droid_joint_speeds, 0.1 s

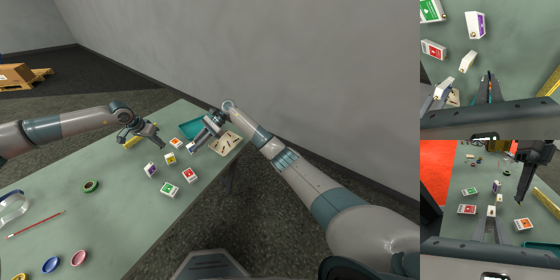R joints 54 15 -45 76 -84 91 -71, 605 46 87, -35 71 -62, 89 46 3, 21. L joints 83 50 -92 105 -97 62 32, 646 207 77, 22 -31 -93, 42 89 -20, 6. Torso joints 734. Camera 138 -5 611, 70 -5 -71, -7 -100 0

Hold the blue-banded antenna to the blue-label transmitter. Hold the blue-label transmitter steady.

[0.22, 0.13, -0.32, 0.95, -0.85, -0.08, 1.25, 0.99, 0.11, -0.27, 0.15, -0.52, 1.00, 0.68, -0.24, 1.00, 0.000]
